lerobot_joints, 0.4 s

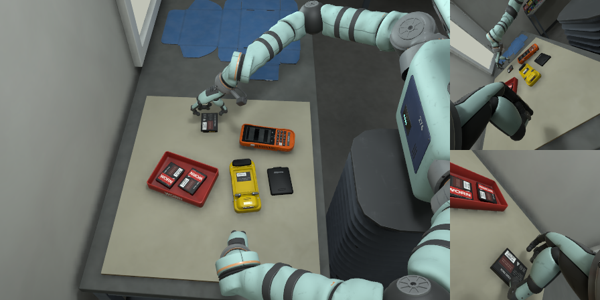R joints 64 53 -58 95 68 -76 75, 596 -191 57, 0 0 -100, 100 8 0, 37, tips 13 5 96, 13 74 96, 5 37 62. L joints 117 77 -132 99 -33 48 83, 479 272 120, 0 1 -100, -18 98 1, 0, tips 18 -37 68, 15 -40 104, 5 -37 62. Torso joints 242. Base. Camera 465 593 981, 7 -58 -81, -100 -7 -3
{"right_j1.pos": 63.9, "right_j2.pos": 53.5, "right_j3.pos": -57.6, "right_j4.pos": 94.7, "right_j5.pos": 67.9, "right_j6.pos": -76.2, "right_j7.pos": 74.9, "right_grip.pos": 46, "right_thumb_x.pos": 12.9, "right_thumb_y.pos": 5.2, "right_thumb_z.pos": 95.5, "right_index_x.pos": 12.5, "right_index_y.pos": 73.6, "right_index_z.pos": 96.2, "right_middle_x.pos": 5.3, "right_middle_y.pos": 36.7, "right_middle_z.pos": 62.2, "left_j1.pos": 116.7, "left_j2.pos": 77.5, "left_j3.pos": -131.9, "left_j4.pos": 98.7, "left_j5.pos": -33.1, "left_j6.pos": 48.0, "left_j7.pos": 83.0, "left_grip.pos": 0, "left_thumb_x.pos": 17.8, "left_thumb_y.pos": -36.9, "left_thumb_z.pos": 67.6, "left_index_x.pos": 14.5, "left_index_y.pos": -40.0, "left_index_z.pos": 104.2, "left_middle_x.pos": 5.0, "left_middle_y.pos": -36.5, "left_middle_z.pos": 62.2, "t1.pos": 242.4, "forward.pos": 0.0, "left.pos": 0.0, "turn_left.pos": 0.0}

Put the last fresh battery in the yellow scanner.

{"right_j1.pos": 61.5, "right_j2.pos": 51.7, "right_j3.pos": -58.1, "right_j4.pos": 91.9, "right_j5.pos": 63.4, "right_j6.pos": -72.6, "right_j7.pos": 73.9, "right_grip.pos": 46, "right_thumb_x.pos": 12.9, "right_thumb_y.pos": 5.1, "right_thumb_z.pos": 95.5, "right_index_x.pos": 12.5, "right_index_y.pos": 73.1, "right_index_z.pos": 96.2, "right_middle_x.pos": 5.3, "right_middle_y.pos": 36.1, "right_middle_z.pos": 62.0, "left_j1.pos": 116.7, "left_j2.pos": 77.5, "left_j3.pos": -131.9, "left_j4.pos": 98.6, "left_j5.pos": -33.1, "left_j6.pos": 48.0, "left_j7.pos": 82.9, "left_grip.pos": 0, "left_thumb_x.pos": 17.5, "left_thumb_y.pos": -36.9, "left_thumb_z.pos": 67.6, "left_index_x.pos": 14.2, "left_index_y.pos": -40.7, "left_index_z.pos": 104.6, "left_middle_x.pos": 5.0, "left_middle_y.pos": -36.5, "left_middle_z.pos": 62.2, "t1.pos": 242.4, "forward.pos": 0.2, "left.pos": -0.1, "turn_left.pos": 0.0}
